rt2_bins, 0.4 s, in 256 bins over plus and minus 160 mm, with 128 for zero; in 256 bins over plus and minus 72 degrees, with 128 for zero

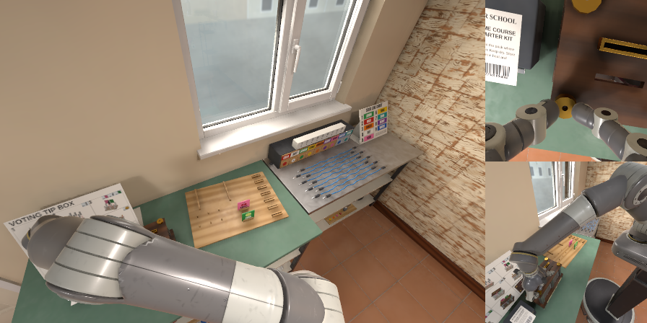R 327 618 190, 0 1 -100, 44 -90 -1, 12, tips 0 -19 176, 30 125 157, 0 16 178, -30 125 157. Base. Camera 20 143 964, 71 -11 -70, -15 -99 0

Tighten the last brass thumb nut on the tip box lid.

0 128 128 131 128 128 57 230 128 129 128 128 128 128 128 128 128 128 128 128 128 128 128
